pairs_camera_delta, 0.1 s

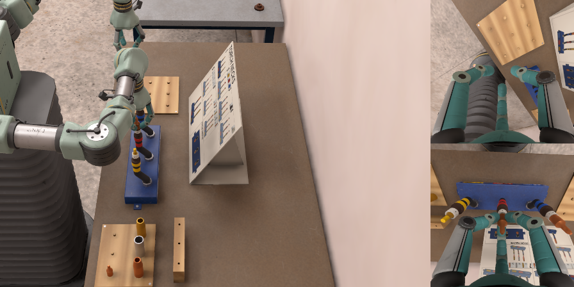R -241 -60 1685, -4 70 72, 44 -63 64, 12, tips 0 -14 146, 11 7 146, -13 6 146. L -302 -334 1876, -3 69 72, 100 0 5, 35, tips 0 26 146, 22 -13 146, -22 -13 146. Base. Camera 1375, 3 -69 -72

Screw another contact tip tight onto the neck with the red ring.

R: position x=+0 y=+1 z=+1 rotation rx=+0.1 ry=-3.2 rz=-3.2 grip=+1 thumb thumb_x=+0 thumb_y=-1 thumb_z=+0 index index_x=+1 index_y=+1 index_z=+0 middle middle_x=-1 middle_y=+1 middle_z=+0 | L: position x=+0 y=+0 z=+0 grip=+1 thumb thumb_x=+0 thumb_y=-1 thumb_z=+0 index index_x=+0 index_y=+1 index_z=-1 middle middle_x=+0 middle_y=+1 middle_z=+0 | base forward=+0 left=+0 turn_left=+0.0
